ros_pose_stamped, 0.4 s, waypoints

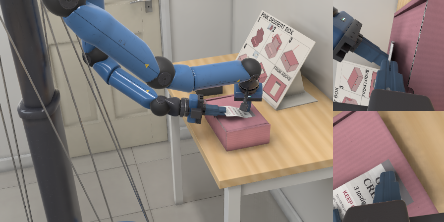R 595 107 98, 4 46 -89, 99 -10 0, 0. L 504 79 101, 99 -1 -13, -14 -4 -99, 0. Base. Camera 378 -1392 966, -4 86 -50, 100 2 -6
right_pose: {position: {x: 0.5955, y: 0.1069, z: 0.0979}, orientation: {x: -0.722, y: -0.650, z: -0.175, w: 0.161}}
right_gripper: {position: 0.0000}
left_pose: {position: {x: 0.5044, y: 0.0791, z: 0.1012}, orientation: {x: -0.539, y: 0.526, z: -0.478, w: 0.452}}
left_gripper: {position: 0.0003}
base: {forward: 0.0000, left: 0.0000, turn_left: 0.000}

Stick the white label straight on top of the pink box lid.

right_pose: {position: {x: 0.5956, y: 0.1060, z: 0.0925}, orientation: {x: -0.722, y: -0.649, z: -0.176, w: 0.159}}
right_gripper: {position: 0.0001}
left_pose: {position: {x: 0.5036, y: 0.0791, z: 0.1040}, orientation: {x: -0.539, y: 0.526, z: -0.478, w: 0.452}}
left_gripper: {position: 0.0143}
base: {forward: 0.0000, left: -0.0001, turn_left: 0.000}
